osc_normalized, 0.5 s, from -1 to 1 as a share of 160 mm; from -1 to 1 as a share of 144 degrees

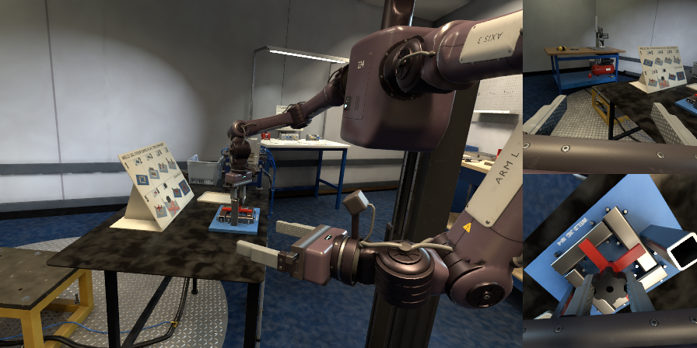R 437 -311 82, 0 0 -100, 61 79 -1, 39. L 366 348 249, 83 -56 -7, -56 -83 -4, 110. Base. Camera 401 795 462, -4 -97 -23, -100 3 7

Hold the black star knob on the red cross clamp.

[-0.001, 0.000, -0.002, 0.002, 0.000, -0.001, 0.10, 0.002, 0.000, -0.001, 0.000, 0.000, 0.000, -1.00, 0.000, 0.000, 0.000]
